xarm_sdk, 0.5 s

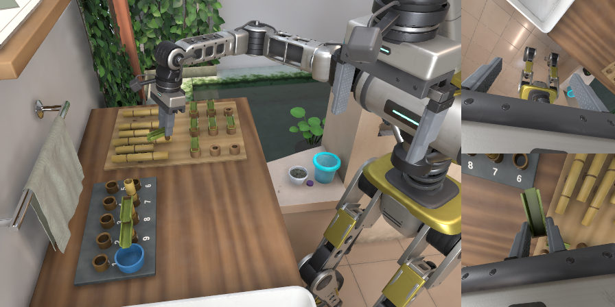R 458 -468 157, 20 1 -98, 6 -100 0, 25. L 389 109 480, 0 0 -100, 0 -100 0, 110. Base. Camera 737 333 748, -40 -66 -64, -85 53 -2
right.set_servo_cartesian([458.1, -468.3, 156.9, 179.9, -11.6, 3.2])
right.set_gripper_position(191)
left.set_servo_cartesian([388.7, 109.3, 480.3, 180.0, -0.1, 0.1])
left.set_gripper_position(850)
base.move(0.0, 0.0, 0.0)

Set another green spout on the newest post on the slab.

right.set_servo_cartesian([514.0, -437.6, 164.6, 179.8, -11.6, 24.9])
right.set_gripper_position(96)
left.set_servo_cartesian([388.6, 109.4, 480.3, 180.0, -0.1, 0.1])
